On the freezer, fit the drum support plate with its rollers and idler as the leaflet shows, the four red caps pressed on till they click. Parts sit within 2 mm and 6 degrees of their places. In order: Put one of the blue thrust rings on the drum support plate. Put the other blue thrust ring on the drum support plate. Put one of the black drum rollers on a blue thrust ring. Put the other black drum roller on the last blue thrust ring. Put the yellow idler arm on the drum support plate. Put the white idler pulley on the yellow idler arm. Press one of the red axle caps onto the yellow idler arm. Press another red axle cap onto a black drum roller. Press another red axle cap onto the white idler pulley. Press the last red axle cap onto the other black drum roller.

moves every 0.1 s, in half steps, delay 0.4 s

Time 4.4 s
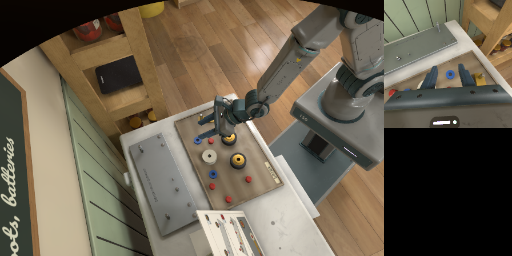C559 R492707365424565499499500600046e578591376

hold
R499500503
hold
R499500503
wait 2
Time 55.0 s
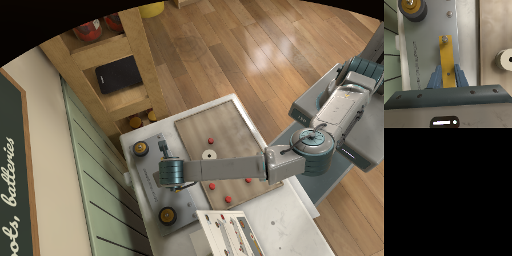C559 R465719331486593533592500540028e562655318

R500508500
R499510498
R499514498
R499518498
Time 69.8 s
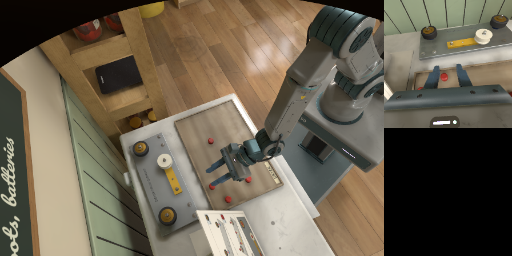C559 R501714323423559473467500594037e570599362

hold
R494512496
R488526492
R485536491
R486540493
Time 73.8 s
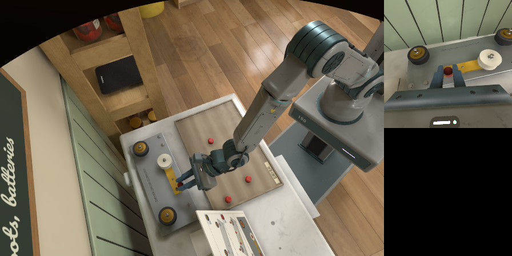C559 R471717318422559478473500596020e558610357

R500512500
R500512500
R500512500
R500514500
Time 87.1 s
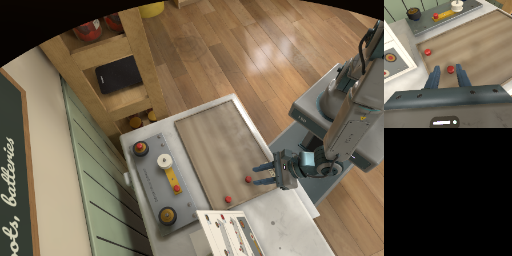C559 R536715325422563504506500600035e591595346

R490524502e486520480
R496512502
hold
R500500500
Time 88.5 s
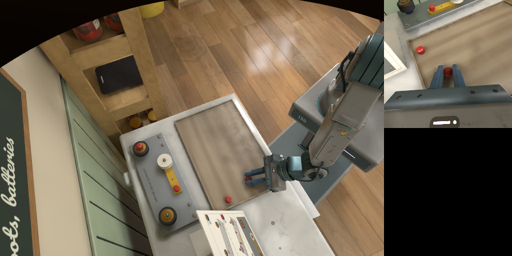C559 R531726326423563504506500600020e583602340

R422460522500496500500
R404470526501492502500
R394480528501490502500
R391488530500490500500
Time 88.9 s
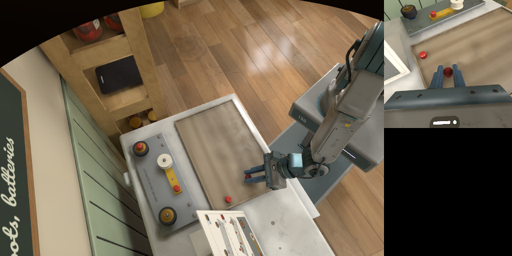C559 R527718327422563504505500600020e586596348

R393492531500490500500
R395492530500490500500
R397492529500490500500
R401492529498490501500
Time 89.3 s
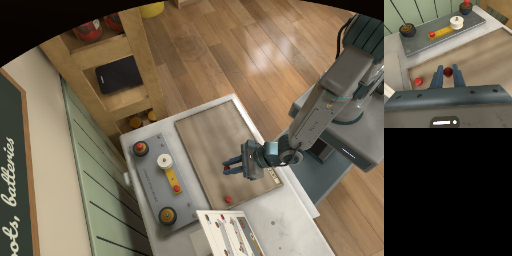C559 R509713332422563501500500600020e582595354

R417494525
R433494517500496500500
R452496511500496500500
R467496509
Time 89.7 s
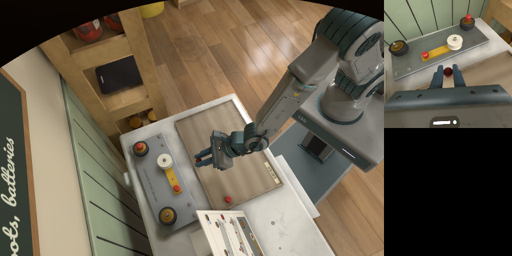C559 R483711339423563494492500600020e569599362

R483498506
hold
hold
hold
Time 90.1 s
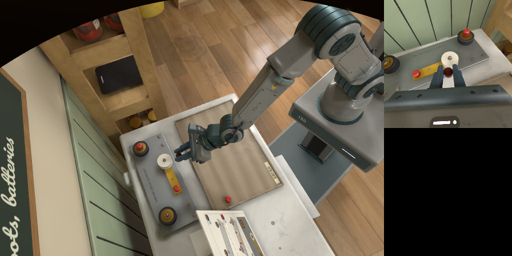C559 R471710343423563492489500599020e564602365

R487500499
R471502498e483512506
R459506497e476520504
R454508497e473524499
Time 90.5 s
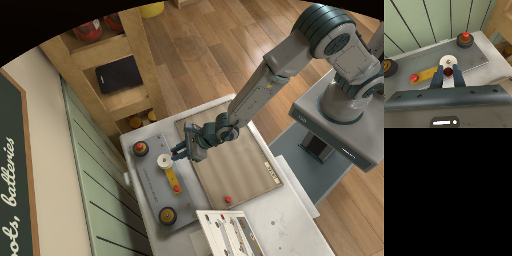C559 R468710343423563491489500599020e563602366

R465512496
R479516498
R491514500
R497512499
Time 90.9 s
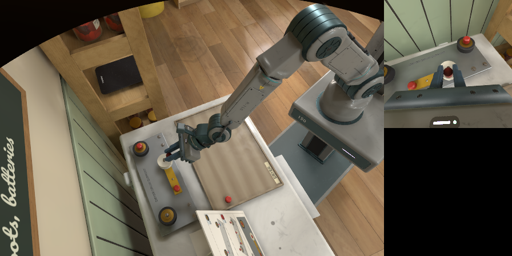C559 R462711343423563491489500599020e560605366

R500510500
R501510502
R501512502
R500512500
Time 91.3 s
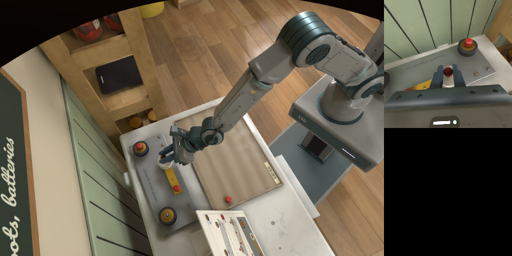C559 R457714343423563491489500599020e556609366

R500512500
R502514499
R502516499
hold
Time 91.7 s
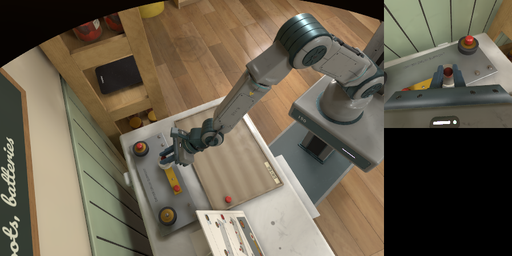C559 R457716343423563491489500599020e555610366

hold
R500510500
R500506500
R500500500
R500496500502500499500
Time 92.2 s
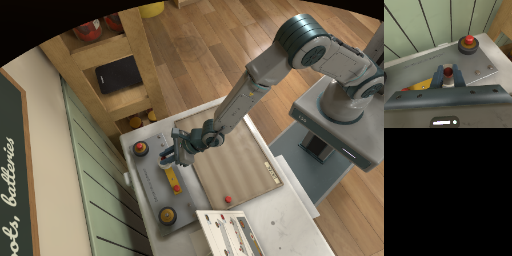C559 R457716343422562491489501599020e554611366

hold
hold
R500496500
hold
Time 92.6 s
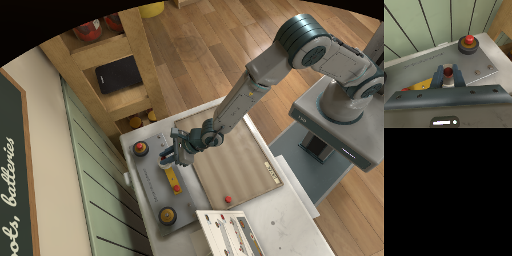C559 R457716343423563491489500599020e554610366

hold
hold
R500502500
R502504499498500501515
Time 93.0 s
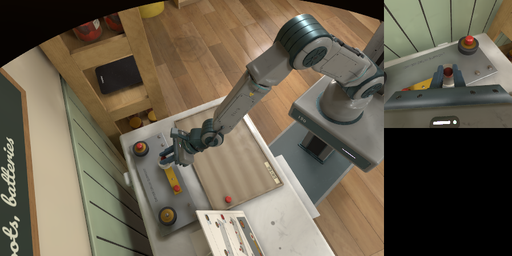C559 R457716343423563492489500599020e555610365

hold
R501500502500500500500
hold
R502498499
R506484499
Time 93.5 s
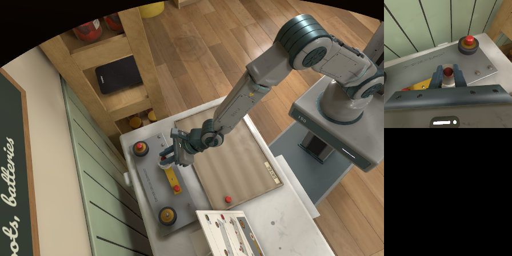C559 R457716342423563491489500599035e554610366

R515470500500498500500
R536470488500488500500e520470535
R553480476500476500500e512470565
R556490473500468500500e501480581
R553498472500464500500e492492589
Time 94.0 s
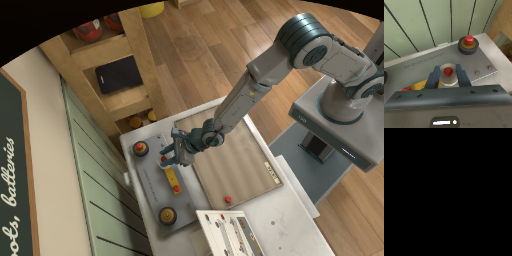C559 R458715342423563491489500599035e555609366

R550504471500462500500e482508605
R547506472500462500500e472526622
R542506477500462500500e471540630
R540504477498462501500e474550622
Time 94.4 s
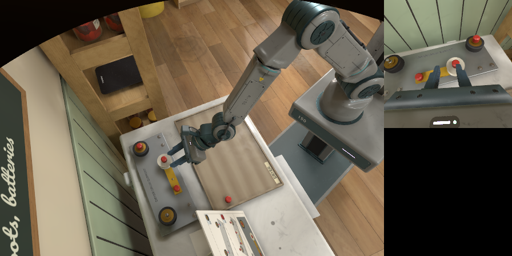C559 R469710337426563477470500596035e558603382

R539504476498462501500e478554607
R539504476498462501500e481554590
R541506475498460501500e486550575
R539506476498460501500e490546560
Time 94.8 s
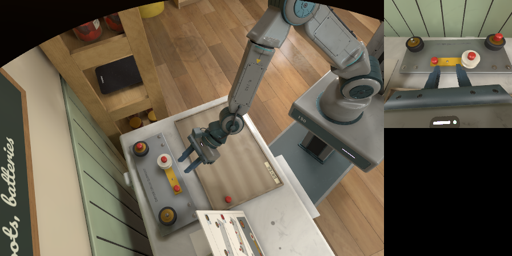C559 R478711332433563460448499586035e553608401

R539506476498462501500e492540545
R541506475499462498500e492534535
R544508476499462498500
R544508476498464501500
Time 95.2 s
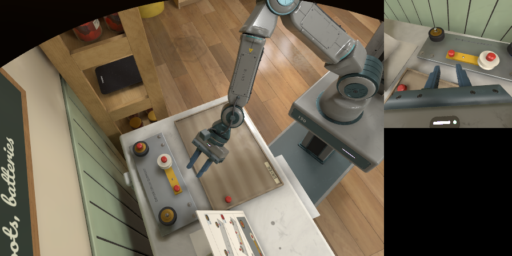C559 R487712327447562442426499567035e550618420

R547506472498462501500
R550506471500462500500
R552508470500466500500e491498480
R552508470499470498500
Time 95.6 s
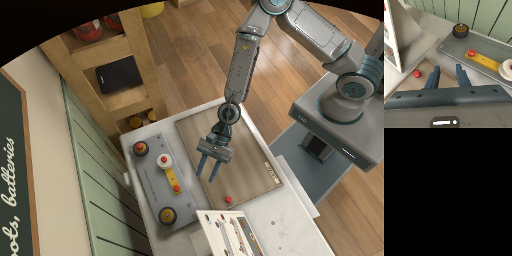C559 R498713321468561428409500541035e548627428

R542504477499476498500
R528502485500484500500
R514502492
hold
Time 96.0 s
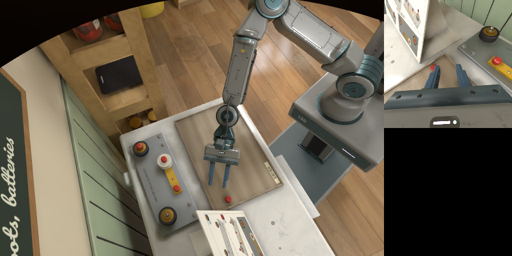C559 R509714315488560421401500515035e546627424

R500500500
hold
hold
hold
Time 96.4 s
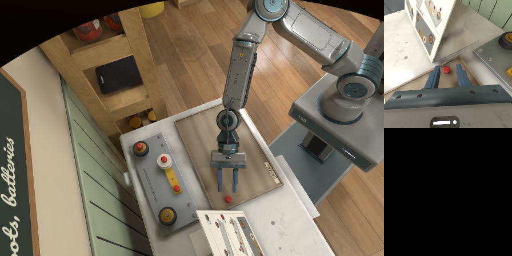C559 R514715312496560420400500505035e545627423

R502512490500498500500e492504488
R505524482500494500500e485512476
R506536475500492500500e478522475
R505538478500494500500e476528476
R501534484500496500500e481524482
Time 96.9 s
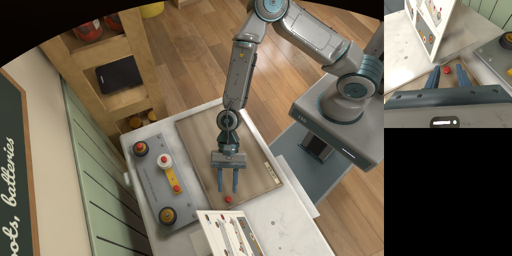C559 R514716311496560420400500505035e544628422

R502526490
R501514497
R500504500
hold
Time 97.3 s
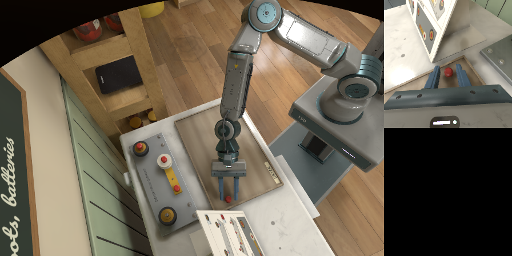C559 R515722307500560420400500500035e541631418

R499502498501500502465
hold
hold
hold
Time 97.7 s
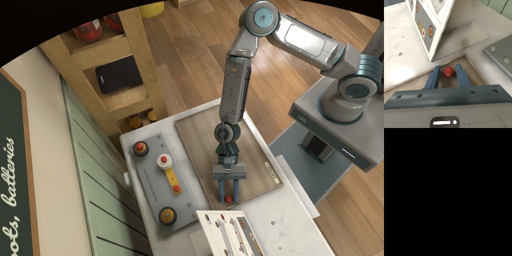C559 R515725306500560420400500500035e539634417

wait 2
R500486500
R496470500502502499500e516460486
R481454498500510500500e520452482
R464452492500518500500e517464490
R454462490500528500500e510486502
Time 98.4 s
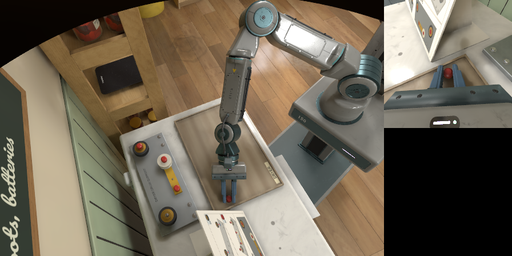C559 R515725306500560420400500500020e539634417

R452474491500534500500
R455482492498536501500
R455486492498538501500
R455490494500538500500
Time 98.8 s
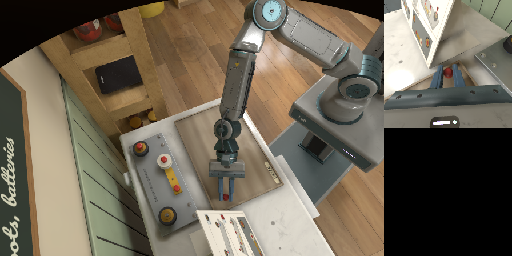C559 R510716305492561421400500510020e543626414

R457492493500538500500
R460494494498538501500
R460494494498538501500
R459494492500538500500
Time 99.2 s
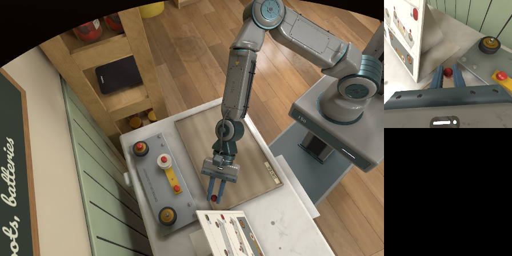C559 R501712303474560425406500533020e541630417

R459494492500538500500
R459494492500538500500e486504456
R455494492501536502500
R452494491501536502500
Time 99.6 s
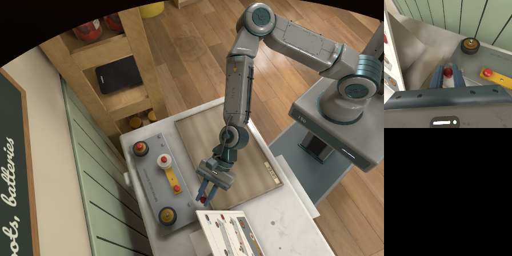C559 R492711302454560435419500558020e537639418

R452494491500534500500
R459494492500526500500
R472494495500516500500
R486496498
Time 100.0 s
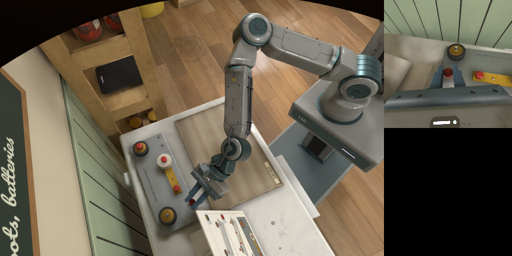C559 R482709300437560451438500578020e534641409

R496500500500502500500
R500500500
hold
R497500499
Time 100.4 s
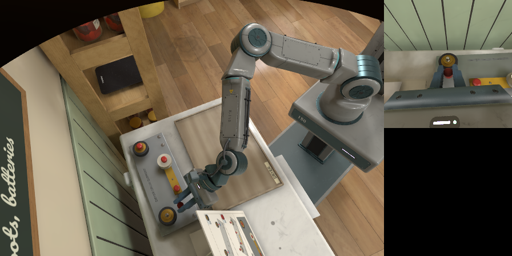C559 R473708298429560464455500589020e532641399

R488500492
R476500487e493512485
R467500480e493516479
R462502480e493516475
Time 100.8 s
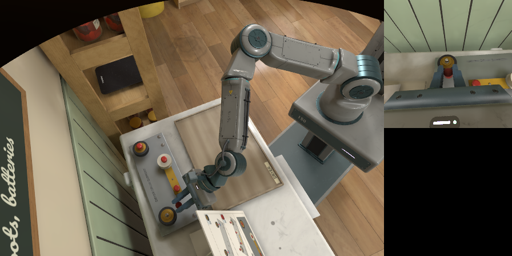C559 R472708298429560465456500590020e532641399

R470506483e495514478
R482508489e494516487
R491510495e497510493
R497510499e497510497
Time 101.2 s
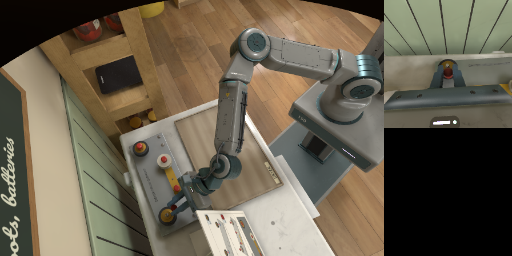C559 R468708295429560465456500590020e531643396

R500510500e497508499
R500512500
R500512500
R500516500
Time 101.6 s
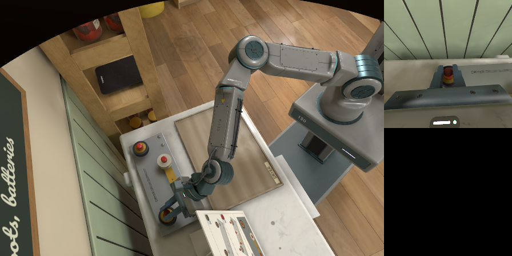C559 R463710293429560464455500590020e530647392

R500522500
R500526500
hold
hold
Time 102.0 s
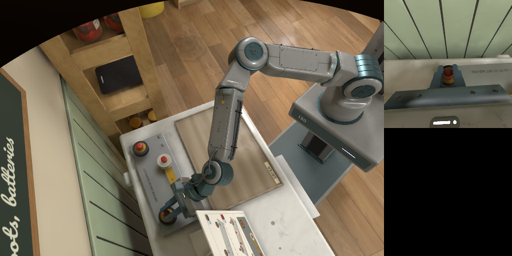C559 R463711293428559464456500590020e530647392

hold
hold
R496514500
R496508500
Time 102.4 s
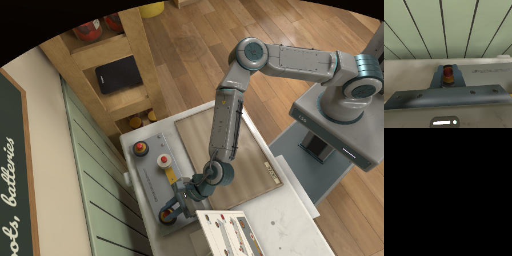C559 R463712293428559464455500589020e530648392

R497502499
R498496501
R498494501
hold
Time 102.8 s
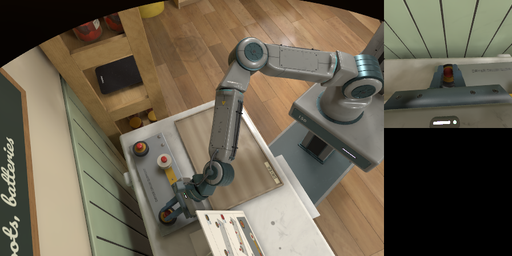C559 R463712293428559464455500589020e530648392

hold
hold
R500502500
R500506500
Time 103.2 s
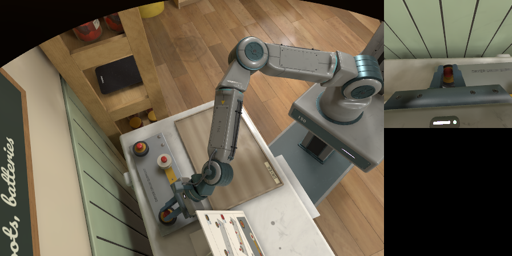C559 R463711293429560464455500590020e530646392

R500510500
R500512500
R500512500
R503512501e496514502
R503512501
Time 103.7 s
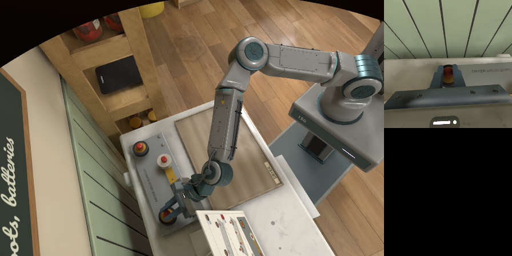C559 R463712293429560464455500590020e530647392

hold
hold
R501508502
R501504502
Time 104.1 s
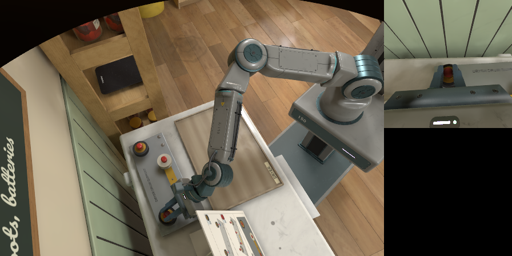C559 R463713292428559464455500590020e529649392

R501500502
R501496502
R503494501
hold
hold
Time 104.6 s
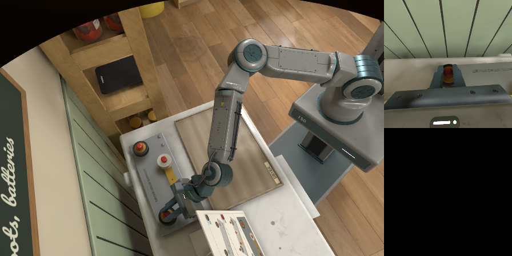C559 R463713292428560464455500590020e530649392

R501500502
hold
R500496500504500494500
R500492500508500488500
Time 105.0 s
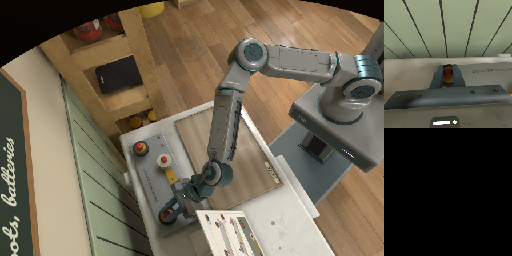C559 R463713292429560464455500590020e530648392

R500488500508500483500
R499488498509500481500
R499490498510500482500
R500494500509500485500
R500496500
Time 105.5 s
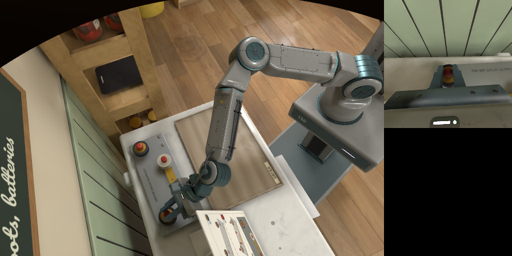C559 R463711293433567467455500590020e531644390

R500498500500500496500
hold
hold
R500504500
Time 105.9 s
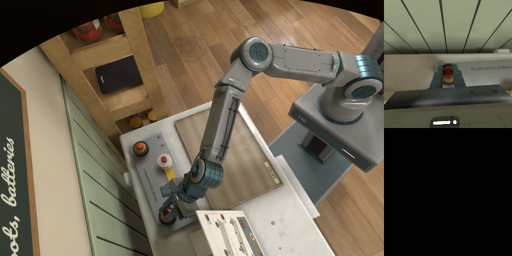C559 R462710292441575471455500589020e531643387

R500506500
R500510500
R500512500
R500512500
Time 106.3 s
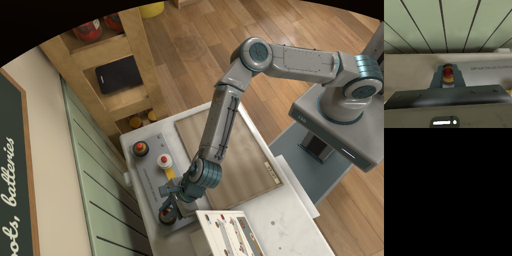C559 R462710292442576471455500589020e531643387

R500512500
R500512500
R500512500
R500512500e496512500
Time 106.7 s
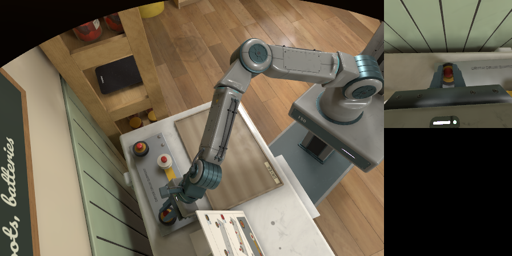C559 R462712292442576471455500589020e531644387

R500514500
hold
R500514500502500499500
hold
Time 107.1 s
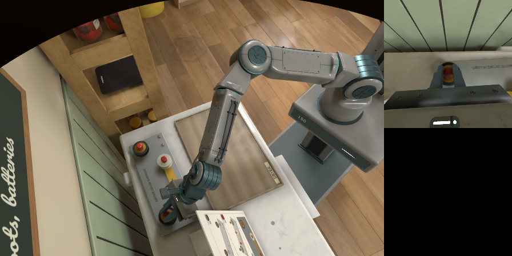C559 R462714292441575470455500589020e531645386

hold
R500510500
R500504500
R500500500
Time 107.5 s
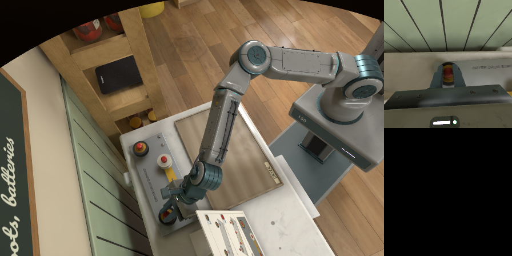C559 R462714292441575470455500589020e530645387

R500496500
R500496500
hold
hold
hold
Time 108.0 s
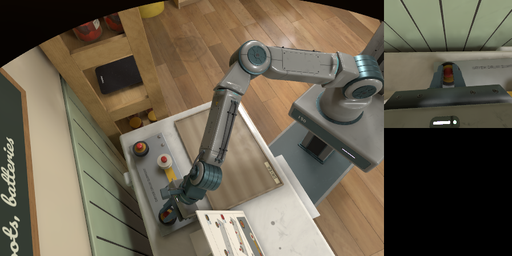C559 R462714292441575471455500589020e531645387

hold
hold
R500502500
R500506500
R500510500
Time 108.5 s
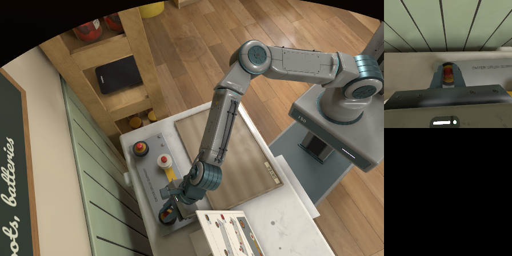C559 R462713292441576471455500589020e531645386

R500512500
R500516500
R500520500
hold
hold
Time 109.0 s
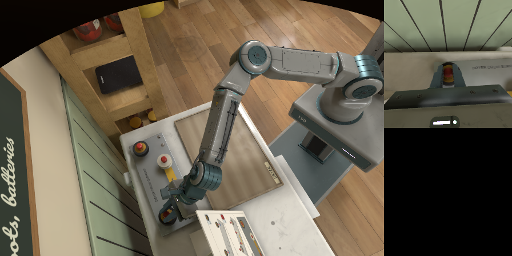C559 R462714292441575471455500589020e531645386

R501514502
R501508502
R500502500
R500496500e498504501
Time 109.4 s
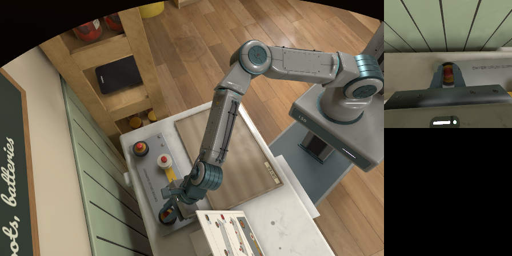C559 R462714292440574470455500589020e531645386

hold
hold
hold
hold
